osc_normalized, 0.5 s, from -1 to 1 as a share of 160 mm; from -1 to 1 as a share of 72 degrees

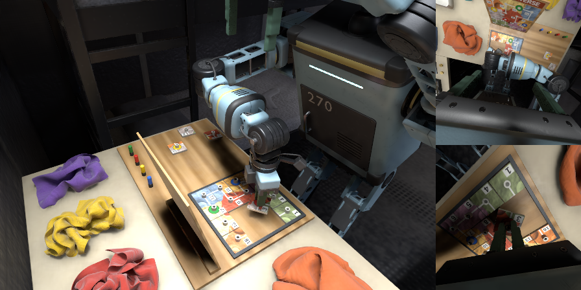R 413 53 67, 0 1 -100, 42 91 1, 12. L 432 -19 479, 0 0 -100, 0 -100 0, 110. Base. Camera 786 416 637, -43 -67 -61, -84 54 1

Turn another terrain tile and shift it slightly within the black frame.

[-0.028, -0.039, -0.005, 0.000, 0.000, 0.630, 0.88, 0.000, 0.000, 0.000, 0.000, 0.000, 0.000, -1.00, 0.000, 0.000, 0.000]
